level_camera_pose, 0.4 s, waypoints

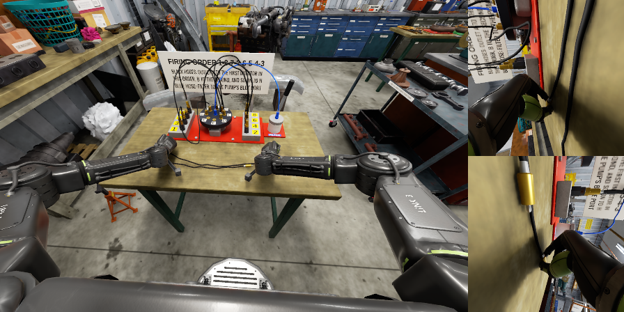R 205 559 474, 73 64 25, -30 -3 95, 1, tips 14 35 124, 16 59 126, 6 44 67, -10 40 59, -21 40 54. L -344 559 523, -67 64 39, -48 3 -88, 1, tips 14 -35 124, 16 -59 126, 6 -44 67, -10 -40 59, -21 -40 54. Base. Head 3 49. Camera 571, 0 76 65, 100 0 0
R551640368573564525470497595001t500500500i500500500m500500500r500500500l500500500 L414640381433564539452503412001t500500500i500500500m500500500r500500500l500500500 B500500500 E500500

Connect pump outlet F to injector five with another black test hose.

R551637368572565525470497595000t504525489i505473487m500500496r499502498l500502498 L414636381434564538452503412000t504473488i506531485m500499496r500499498l500499498 E499500
